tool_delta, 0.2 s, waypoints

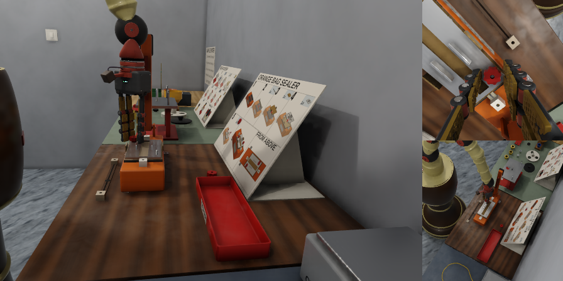R -208 225 798, 0 100 0, -86 0 51, 34. Base. Camera 312, 1 28 96, 100 -5 0

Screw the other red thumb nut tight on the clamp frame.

R500499495 B500500500
